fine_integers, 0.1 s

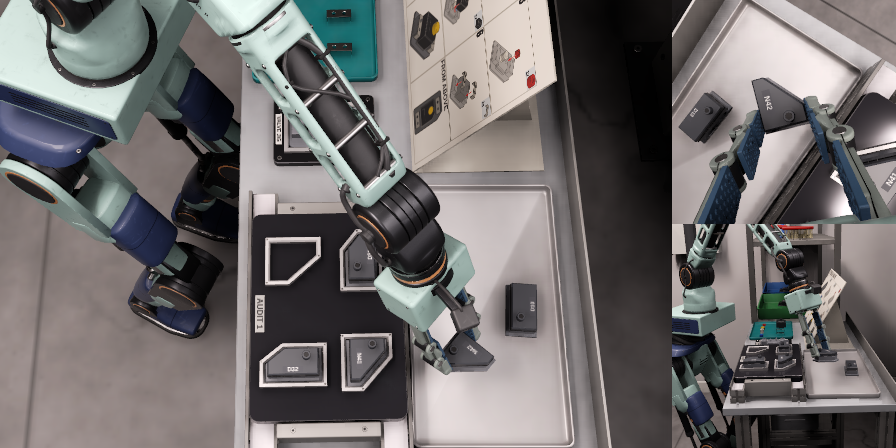R 612 -224 116, 38 -14 -92, -35 -94 0, 44. Camera 571 -528 1229, -13 34 -93, 94 35 0
61167,-22421,11560,29590,-5315,6207,4409

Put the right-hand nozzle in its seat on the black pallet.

58406,-22184,15160,30187,-3409,6142,3432
